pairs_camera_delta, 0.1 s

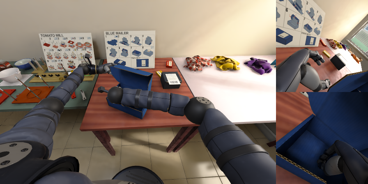R -61 73 630, -1 68 73, 41 -66 63, 0, tips 13 42 123, 20 48 124, 7 48 124, -9 40 58, -21 40 53. L -129 -134 690, 88 47 -8, -41 66 -63, 50, tips 15 -15 124, 23 -80 125, 6 -79 125, -10 -40 66, -21 -39 59. Base. Camera 523, 0 -69 -73

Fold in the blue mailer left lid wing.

R: position x=+4 y=+9 z=+13 rotation rx=-0.3 ry=+0.7 rz=-0.3 thumb thumb_x=+6 thumb_y=+28 thumb_z=-14 index index_x=+0 index_y=-12 index_z=-6 middle middle_x=-3 middle_y=-12 middle_z=-7 ring ring_x=-1 ring_y=+1 ring_z=-1 little little_x=+0 little_y=+1 little_z=-2 | L: position x=+1 y=-1 z=+6 rotation rx=-0.2 ry=+0.0 rz=+0.0 thumb thumb_x=+0 thumb_y=+1 thumb_z=+0 index index_x=+0 index_y=+0 index_z=+0 middle middle_x=+0 middle_y=+0 middle_z=+0 ring ring_x=+0 ring_y=-1 ring_z=-1 little little_x=+0 little_y=+0 little_z=+0 | base forward=+0 left=+0 turn_left=+0.0
